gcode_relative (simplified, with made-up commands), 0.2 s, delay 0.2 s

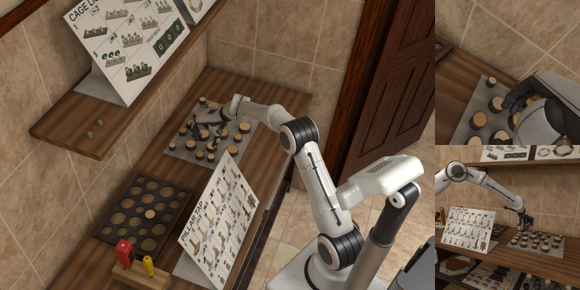R 822 -136 91, 3 2 -100, 97 23 3, 61, tips 21 25 176, 34 107 178, 9 108 178, -14 57 94, -30 55 85. Base. Camera -177 746 1523, 49 -46 -74, -68 -73 1

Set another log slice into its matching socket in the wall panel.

G91 G1 X7.4 Y-41.3 Z-5.2 A0.1 B0.0 C-3.4 S61.0
